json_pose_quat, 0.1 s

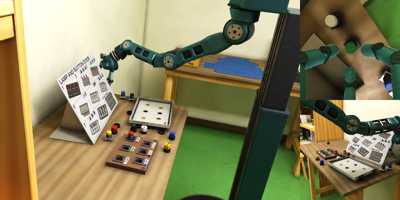R 716 -137 81, 23 5 -97, -91 -35 -24, 41, tips 0 -29 152, 25 14 152, -25 14 152. Base. Camera 157 1288 696, 18 -89 -42, -97 -24 9
{"arm": {"position": [0.716, -0.137, 0.081], "rotation": [0.088, -0.817, 0.564, -0.081], "gripper": 0.041, "thumb": [0.000, -0.029, 0.152], "index": [0.025, 0.014, 0.152], "middle": [-0.025, 0.014, 0.152]}, "base": [0.000, 0.000, 0.000]}

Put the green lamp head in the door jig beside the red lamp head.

{"arm": {"position": [0.718, -0.136, 0.078], "rotation": [0.090, -0.817, 0.564, -0.081], "gripper": 0.040, "index": [0.025, 0.015, 0.152], "middle": [-0.025, 0.015, 0.152]}}
